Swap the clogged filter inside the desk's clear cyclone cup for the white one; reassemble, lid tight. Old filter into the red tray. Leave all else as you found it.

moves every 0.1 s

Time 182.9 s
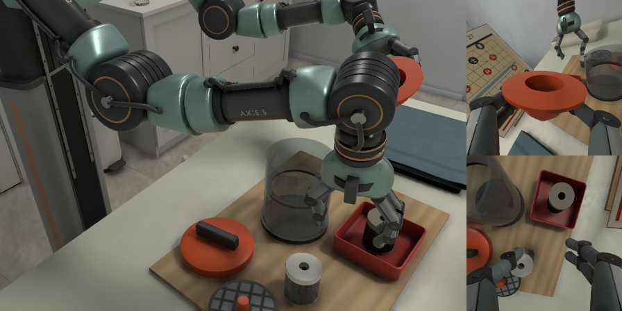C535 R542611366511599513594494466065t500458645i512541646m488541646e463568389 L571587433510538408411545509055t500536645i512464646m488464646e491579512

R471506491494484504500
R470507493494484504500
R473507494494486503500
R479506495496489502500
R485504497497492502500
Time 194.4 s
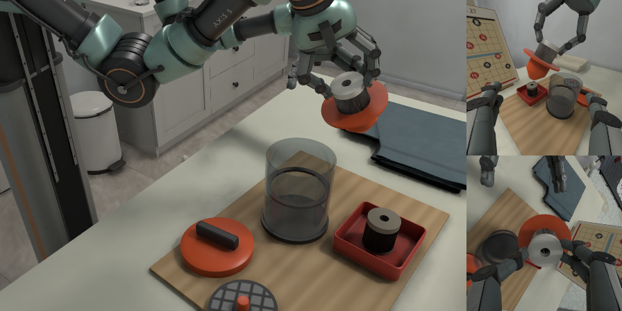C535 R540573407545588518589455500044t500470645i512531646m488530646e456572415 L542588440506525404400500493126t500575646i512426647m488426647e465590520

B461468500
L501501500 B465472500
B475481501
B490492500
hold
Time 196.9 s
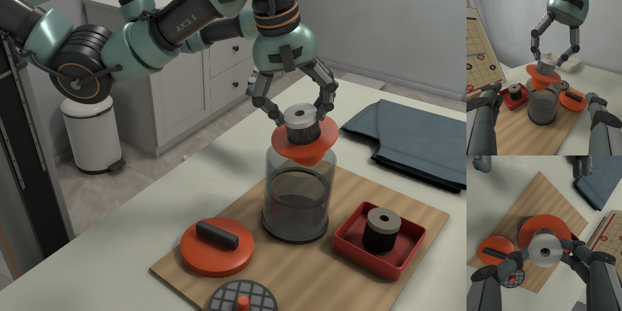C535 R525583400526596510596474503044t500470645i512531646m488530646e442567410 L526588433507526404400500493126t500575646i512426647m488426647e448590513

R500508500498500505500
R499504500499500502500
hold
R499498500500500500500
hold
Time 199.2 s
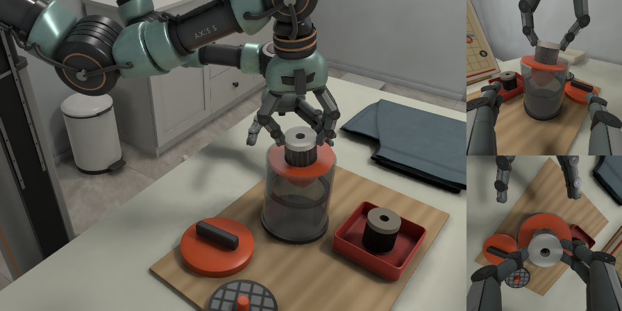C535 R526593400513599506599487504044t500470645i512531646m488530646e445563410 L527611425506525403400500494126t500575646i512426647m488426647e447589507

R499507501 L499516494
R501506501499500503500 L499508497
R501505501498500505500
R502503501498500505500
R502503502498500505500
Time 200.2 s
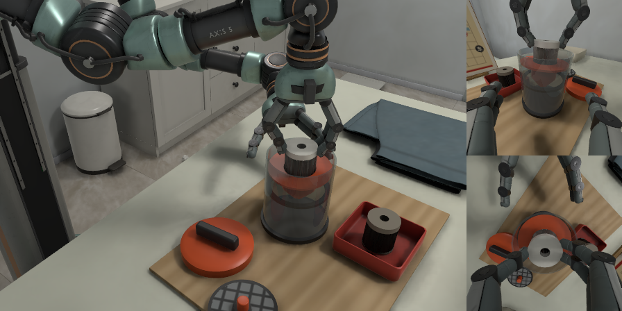C535 R528598401504600502600496504044t500469645i512531646m488530646e448558410 L527616423506526403400500494126t500575646i512426647m488426647e449588506

R499499500 L499499497
R500504501499500503500 L499502487
R501509501498500505500 L500505477
R500513501 L501507470
R499514500 L501507469
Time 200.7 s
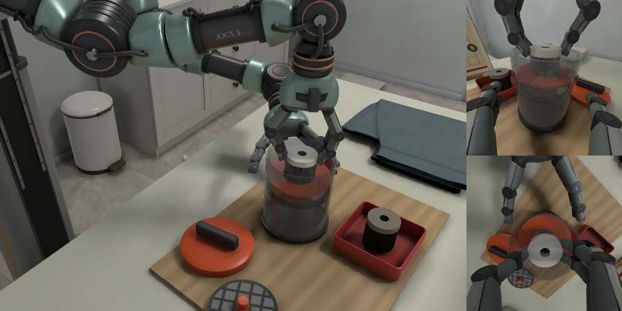C535 R528603401499600500600501504044t500469645i512531646m488530646e450555409 L527619412505525403400500494126t500575646i512426647m488426647e452585500

R498514500 L500505475
R498512500t500522494i500481495m500481495 L499503481
R498506500t500507499i500494499m500494499 L499503484
Rt500499500i500501500m500501500 L499503486t500495500i500505500m500505500
R499495500t500498500i500502500m500502500 L500501493t500488500i500512500m500512500
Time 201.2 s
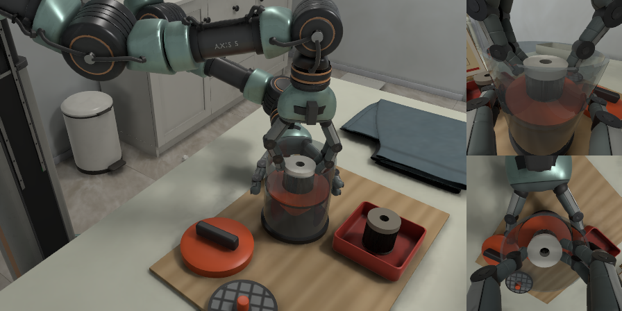C535 R528607401499600500600501504048t500467645i512532647m488531646e449557409 L528622403506526403400500494126t500572646i512429647m488430647e457579493

R498490500i500503500m500503500
R498487501500500499500 Lt500490499i500510499m500510499
R498489501t500500499 Lt500494502i500502501m500502501
Rt500499500m500501500 Lt500482505i500512504m500513504
R498497500m500501500 Lt500468504i500524504m500524504
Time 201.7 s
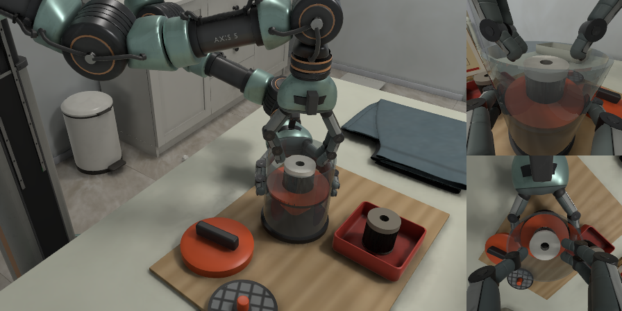C535 R528603401500600500600500504051t500466645i512534646m488533646e449557410 L528622403506526404400500494112t500564647i512435647m488435647e458579493

Lt500466502i500528503m500528503
R499499500t500504500i500495500m500495500 Lt500465500i500530501m500530501
Rt500512500i500488500m500488500 Li500530502
Ri500488500 L498499500
Rt500501500i500499500m500499500 Lm500529502
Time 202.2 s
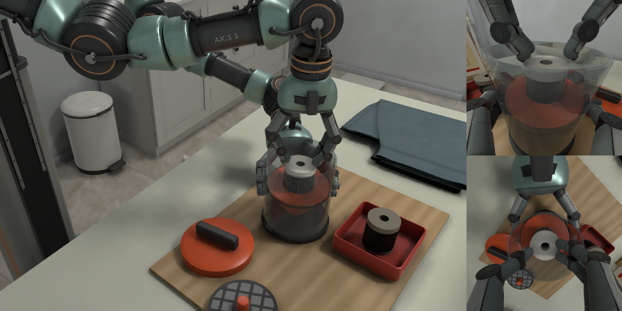C535 R528603401500600500600500504032t500475645i512524647m488524646e449556410 L528622403506526403400500494111t500564646i512436647m488436647e458578493

Rt500509498i500493499m500493499
Rt500504500i500496500m500496500
Rt500508498i500493499m500493499
Rt500518493i500485495m500485495
R498500500t500504499i500496499m500496499
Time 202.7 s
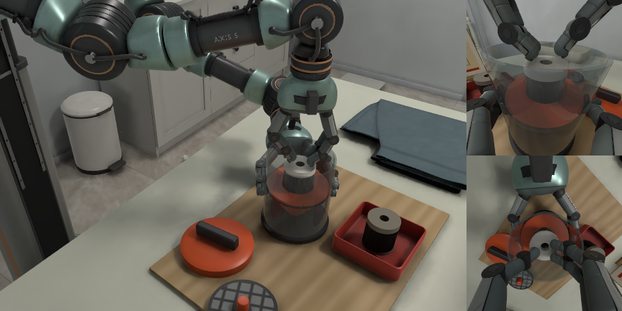C535 R528603401500600500600500504008t500489641i512514644m488513644e449556410 L528622403506526403400500494111t500564646i512436647m488436647e458579493

R498504500t500510497i500491498m500492498
R499507500t500489505i500507503m500508503
R499509500
R498509500i500508503
R498511500t500493502i500507502m500506502
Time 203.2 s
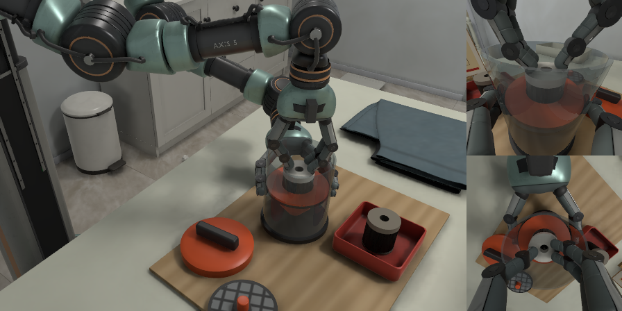C535 R528607401500600500600500504020t500481645i512518646m488519646e449557409 L528622403506526403400500494111t500564646i512436647m488436647e458578493

R498510500t500495501
R498507500t500495501i500505501m500502501
hold
hold
R497494500501500499500t500494501i500506501m500505501
R496482499501500498500i500507501
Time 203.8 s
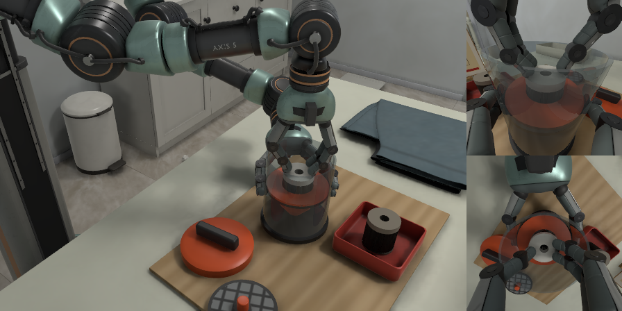C535 R528607401501600500600499504028t500477646i512522647m488521647e448558409 L528622403506526403400500494111t500564646i512436647m488436647e458578493

R495471492501501495500t500498500i500502500m500502500
R491469483501501493500t500502500i500498500
R484479469501502492500m500499500
R479493458501503492500
R477500453501503492500m500499500
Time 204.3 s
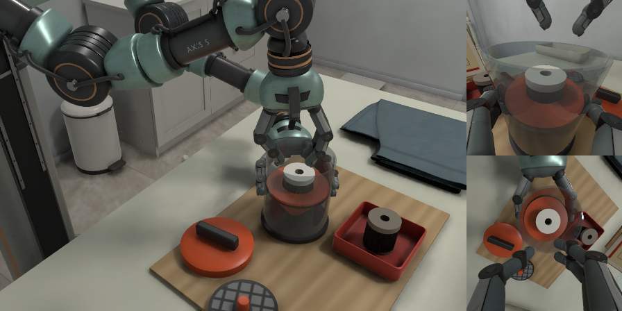C535 R522596388513599502599487501029t500476646i512523647m488523647e442567404 L528622403506526403400500494111t500564646i512436647m488436647e458578493

R477501452500503492500
R477502453500503492500
R477505455500503494500
R476514459500504499500
R477523465499505503500
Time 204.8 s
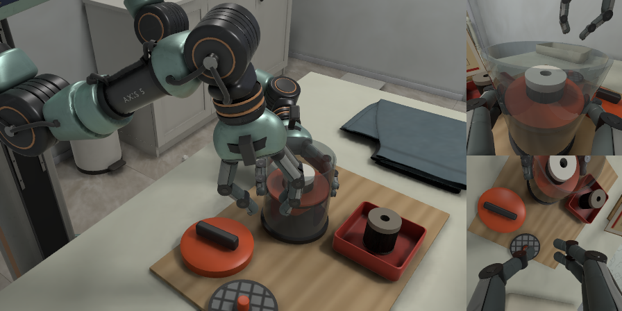C535 R511600363524597501597476495028t500477646i512522647m488522647e428577386 L528622402506526404400500494111t500564646i512436647m488436647e458578493

R478531471499506508500
R481535478500505511500
R488534486500504511500
R493531492500502510500
R497525497500501508500
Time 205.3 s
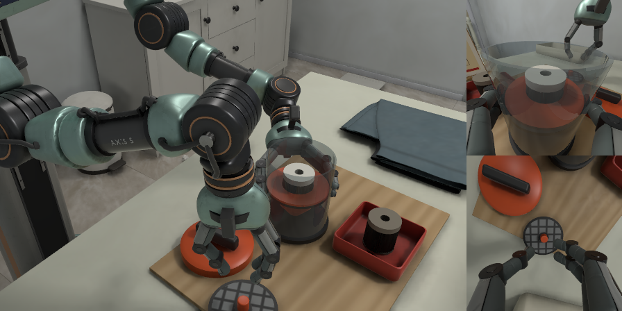C535 R502618352507600500599493487028t500477646i512522647m488522647e425576380 L528622402506526404400500494111t500564646i512436647m488436647e458578493

R500518500500500506500
R500510501
R500502501500500501500
hold
hold
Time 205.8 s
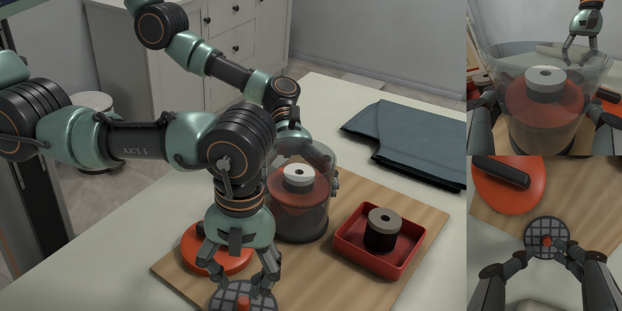C535 R502623351501600500599499487028t500477646i512522647m488522647e428574381 L528622402506526404400500494111t500564646i512436647m488436647e458578493

hold
hold
hold
R500499502
hold
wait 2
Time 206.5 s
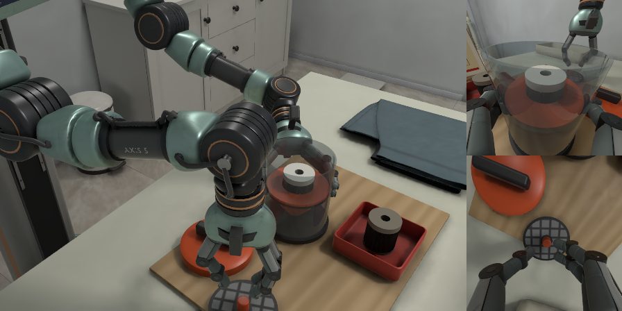C535 R503623352501600500599499487028t500477646i512522647m488522647e428574381 L528622402506526404400500494111t500564646i512436647m488436647e458578493

R499506500
R499512500
R499515500
R500514499
R500514499
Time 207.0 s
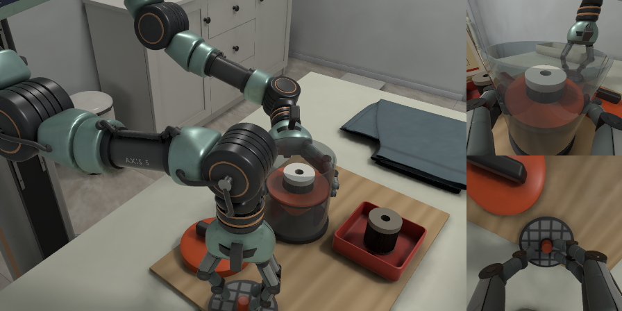C535 R503631351501600500599499487028t500477646i512522647m488522647e428575381 L528622402506526404400500494111t500564646i512436647m488436647e458578493

R500512500
R499507501499500501500
hold
R499499501500500500500
Rt500505500i500495500m500495500
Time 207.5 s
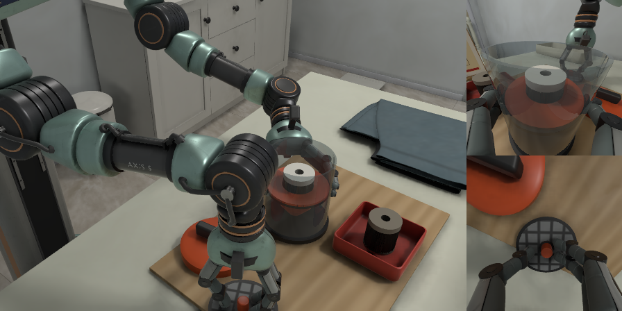C535 R503633351500600500599500487028t500477646i512522647m488522647e429574382 L528622402506526404400500494111t500564646i512436647m488436647e458578493

Rt500506500i500494500m500494500
Rt500506500i500494500m500494500
Rt500506500i500494500m500494500
Rt500504499i500496499m500496499
Rt500513495i500489496m500489496
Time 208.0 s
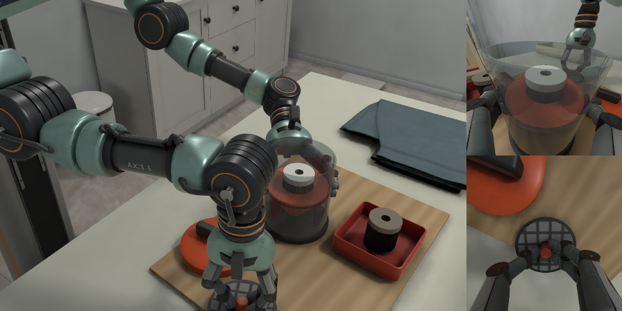C535 R503634351500600500599500487011t500485645i512514647m488514647e429574382 L528622402506526404400500494111t500564646i512436647m488436647e458578493

Rt500504499i500496499m500496499
Rt500508497i500493498m500494498
Rt500514494i500489496m500490496
Rt500515493i500488495m500489495 Lm500530502
Rt500513494m500490496
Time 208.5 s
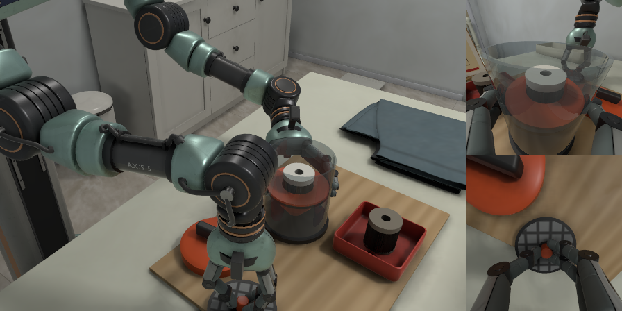C535 R503634351500600500599500487007t500488645i512512646m488512646e429574382 L528622402506526404400500494111t500564646i512436647m488436647e458578493

R500497501t500510495i500490496m500492497
R499487501500500499500t500510496i500491497
R498474501500499497500
R498461501499498493500t500510496
R498453503499498490500m500493498
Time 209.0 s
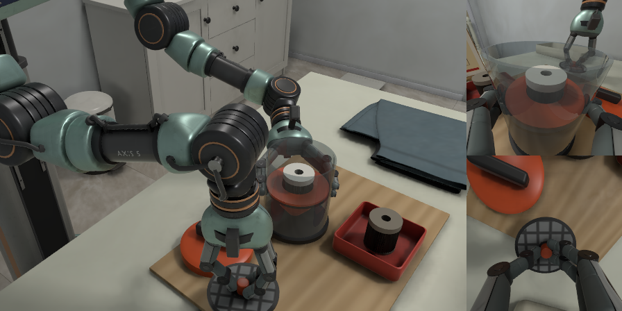C535 R503621351508600499599492489007t500488645i512512646m488512646e426576381 L528622402506526403400500494111t500564646i512436647m488436647e458578493

R502449509500497489500t500509496i500492497
R507451516500495490500
R513454521500495492500t500508497m500494498
R517460525501495493500t500507497i500493497
R520470527501495495500m500495498
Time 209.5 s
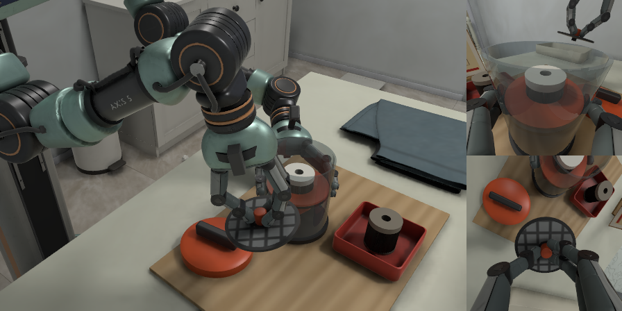C535 R509597361524597501597476497007t500487645i512512646m488512646e427576383 L528622402506526403400500494111t500564646i512436647m488436647e458578493

R522482527500494498500i500494497
R524491528500494501500t500506498i500494498
R525495529500494502500t500507497
R525499529500494502500
R524500528500494502500
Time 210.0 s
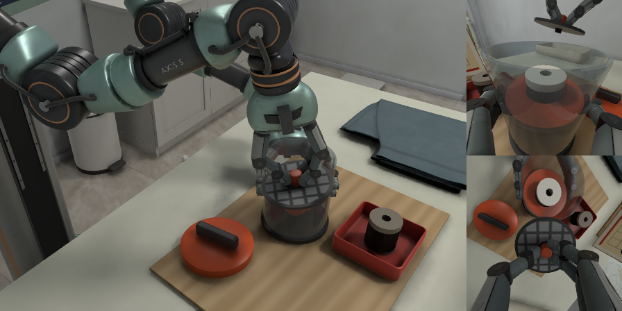C535 R523594377522598504597478508008t500487645i512512646m488512646e439569394 L528622402506526403400500494111t500564646i512436647m488436647e458578493

R520499523500496502500
R515499517500497501500
R507499509500498500500
hold
hold
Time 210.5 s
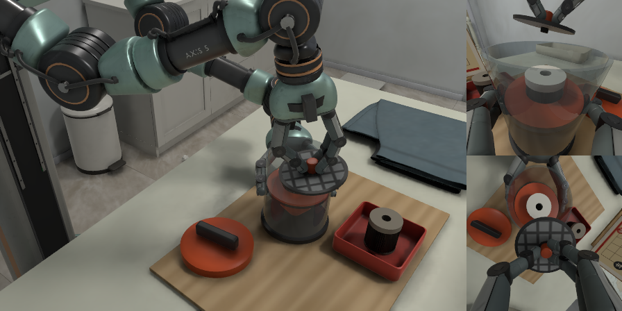C535 R529594383520598505597480513008t500487645i512512646m488512646e444563398 L528622403506526403400500494111t500564646i512436647m488436647e458579493

hold
hold
hold
R499499507499496501500
R498499515498491502500
R498499523498487503500
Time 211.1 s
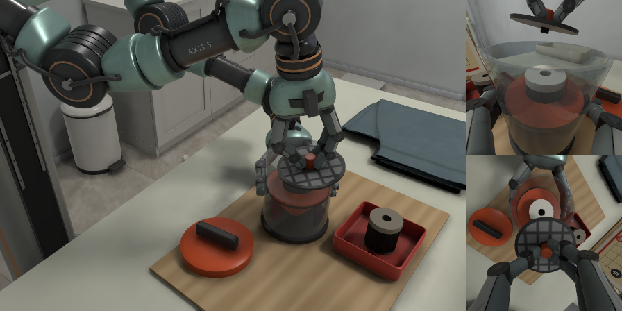C535 R528594387517598505596482521008t500487645i512512646m488512646e444563400 L528622402506526404400500494111t500564646i512436647m488436647e458579493

R497500527498485504500
R498500529497484504500
R498501526497486505500
R498505520498490506500
R499509511498494506500
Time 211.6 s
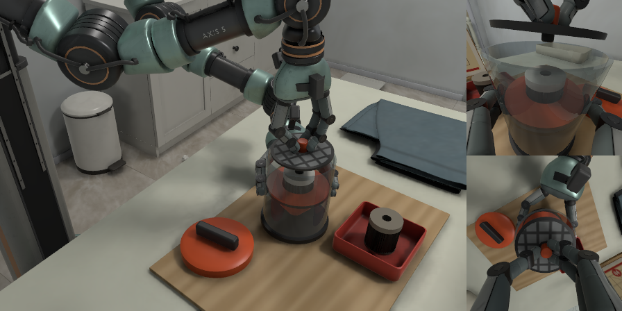C535 R527596400507600503589493545008t500487645i512512646m488512646e447560409 L528622403506526403400500494111t500564646i512436647m488436647e458578493

R500512505498497504500
R500513501498499503500
R499513500
R499513500
R498511500
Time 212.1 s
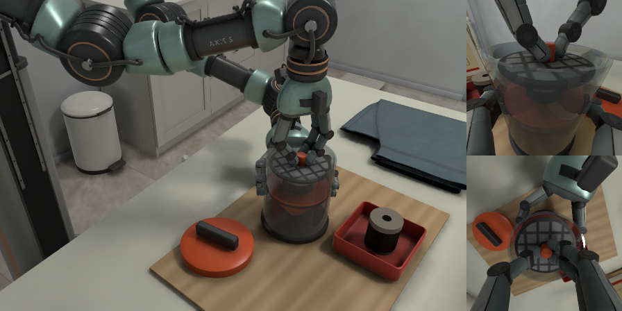C535 R527604400502600501589497546008t500487645i512512646m488512646e448559409 L528622403506526403400500494111t500564646i512436647m488436647e458579493

R499508500
R499507500
R498506500
R498503500
hold
hold
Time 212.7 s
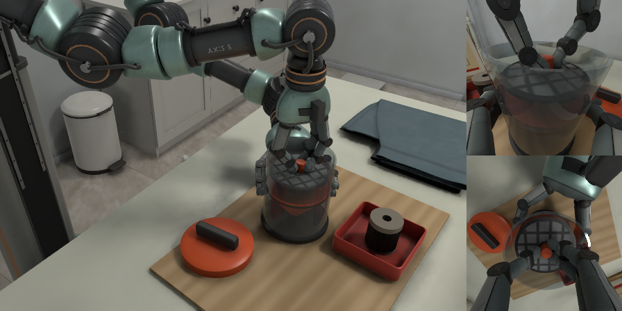C535 R527607400503600501589497546009t500487645i512513647m488512647e447560409 L528622403506526403400500494111t500564646i512436647m488436647e458578493

Rt500503499i500496499m500497499
Rt500500501i500499500m500499500
Rt500498500i500502500m500502500
Rt500497500i500503500m500503500
Rt500496500i500504500m500504500
Rt500494500i500505500m500505500
Rt500493501i500505500
Rt500493501m500503500
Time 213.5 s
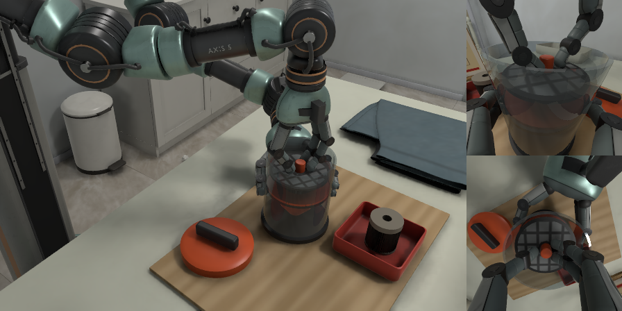C535 R527607400503600501589497546019t500482645i512519647m488518646e447560409 L528622403506526403400500494111t500564646i512436647m488436647e458578493

Rt500494501
Ri500500499
R499494500500499499500t500489501i500505500m500506500
R498483500501498498500t500489501m500506500
R493476497501495495500t500495500
R484476490500492492500t500502500
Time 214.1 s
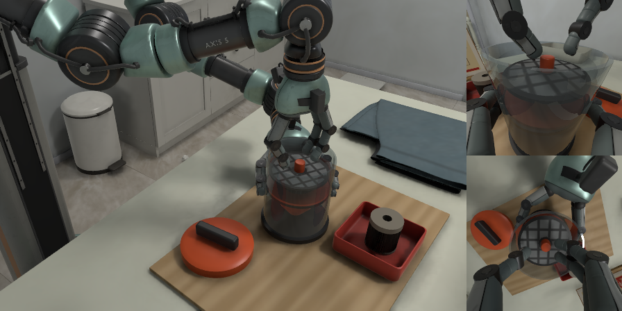C535 R527601400506600502587493550037t500470646i512524647m488524647e446562410 L528622403506526403400500494111t500564646i512436647m488436647e458579493

R474483483500490490500
R467493478499489488500
R461501475499488488500
R458507474498487489500
R457514477497486493500 Lt500466501i500530502m500531502
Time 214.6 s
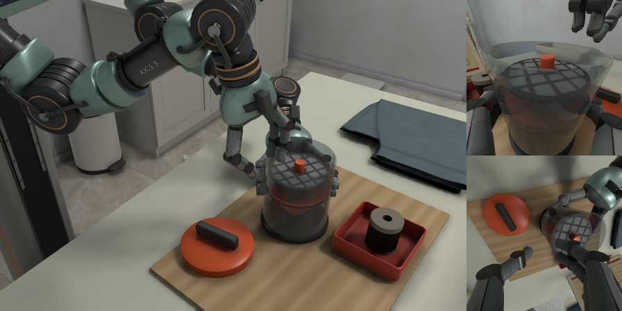C535 R509598388527596504571477567034t500474646i512525647m488525647e427581406 L528622403506526403400500494111t500564646i512436647m488436647e458578493

R460524485496485500500
R466531492494486506500
R473534497494488510500
R482533500495489512500
R492530500497491513500
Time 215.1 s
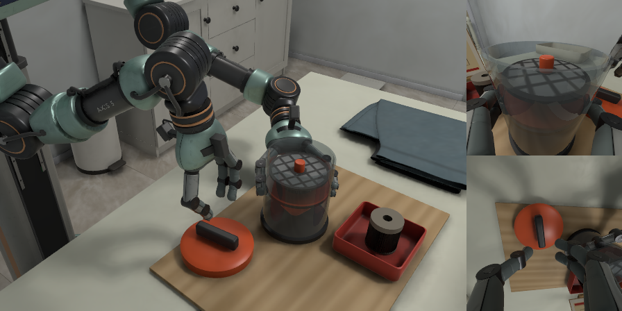C535 R492615383516599501553490584034t500474646i512525647m488525647e414589404 L528622403506526404400500494111t500564646i512436647m488436647e458578493

R500525500498493513500
R503517500498495510500
R502510501499497506500
R500504501500498503500
hold
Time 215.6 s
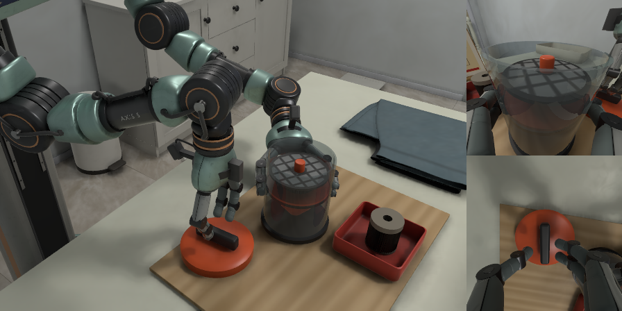C535 R493624383500600500546500589034t500474646i512525647m488525647e419587405 L528622402506526404400500494111t500564646i512436647m488436647e458578493

hold
R499504500500502499500
R499509500
R498511501500502500500
R499511501500503500500
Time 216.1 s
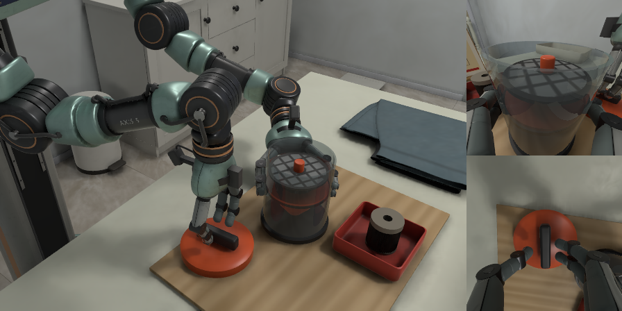C535 R492627382500600500548500588034t500474646i512525647m488525647e418587405 L528622402506526404400500494111t500564646i512436647m488436647e458578493

R499510501
R499509500500502500500
R499505500
hold
hold
Rt500505500i500496500m500496500
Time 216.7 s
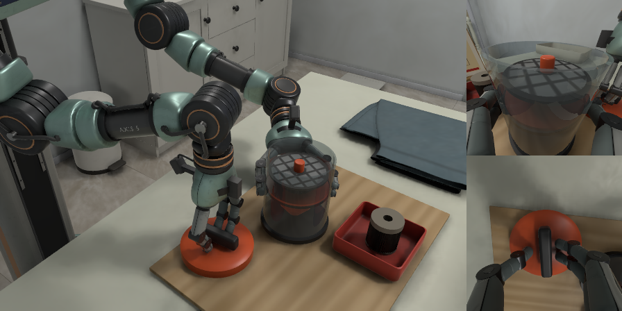C535 R492631382500600500551500586034t500474646i512525647m488525647e417588405 L528622402506526403400500494111t500564646i512436647m488436647e458578493

Ri500495500m500495500
Rt500506500i500495500m500495500
Rt500505500i500495500m500495500
Rt500505500i500495500m500495500
Rt500505500i500495500m500495500
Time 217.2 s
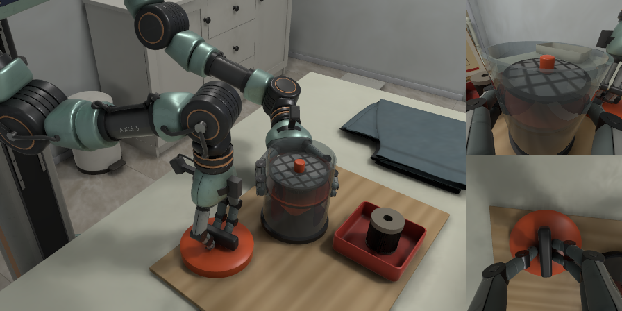C535 R492631382500600500551500586019t500482646i512518647m488518647e417588405 L528622403506526403400500494111t500564646i512436647m488436647e458578493

Rt500505500i500495500m500495500
Rt500501500i500498500m500495500
Rt500511495i500491497m500492497
Rt500523488i500483492m500483492
Rt500531482i500476488m500477488
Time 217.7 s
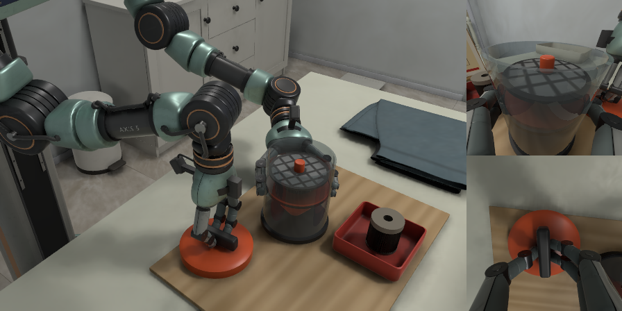C535 R492631382500600500551500586012t500485645i512514646m488514646e417588405 L528622402506526404400500494111t500564646i512436647m488436647e458578493

hold
hold
R499488501500500498500
R498476501500500496500m500477489
R495467501500500491500
R494463501500500486500
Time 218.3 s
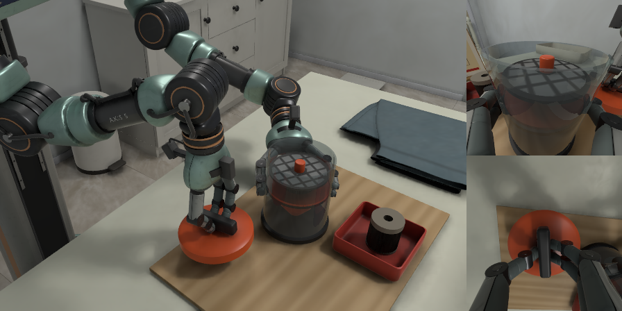C535 R492621383510600500550495586011t500486645i512514646m488514646e415589405 L528622402506526403400500494111t500564646i512436647m488436647e458578493

R496457499501500483500
R502455497501500483500
R514458491502500487500
R526461487503500491500
R533463486503500494500
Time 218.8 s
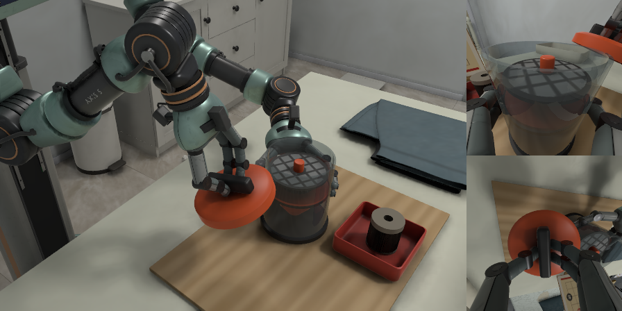C535 R500598378534594504547479586011t500486645i512514646m488514646e415588398 L528622403506526404400500494111t500564646i512436647m488437647e458578493

R535468492503499497500
R536476509502499501500
R537484527501500505500
R534492539500500509500
R530496543500499510500
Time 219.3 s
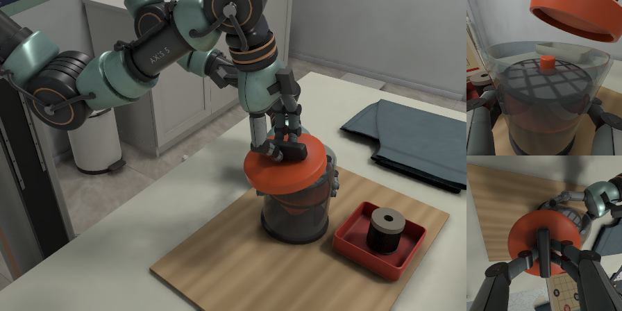C535 R519590389525596507548481586011t500486645i512514646m488514646e435574402 L528622402506526403400500494111t500564646i512436647m488437647e458578493

R525499539500499510500
R521500531499500510500
R512502518498500508500
R505504507498500506500
hold
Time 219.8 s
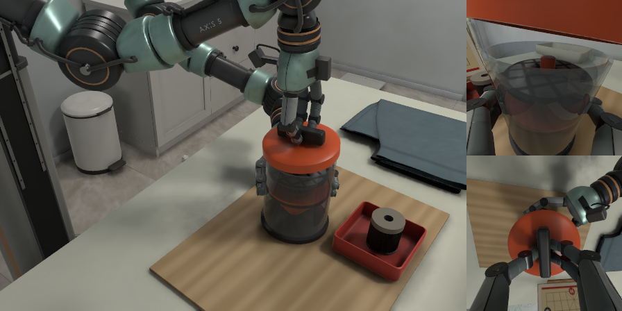C535 R527591400510599504550491586011t500486645i512514646m488514646e446561410 L528622403506526403400500494111t500564646i512436647m488437647e458579493

hold
R498499500
R498499500500500500500
R499500501
R500503500500500501500
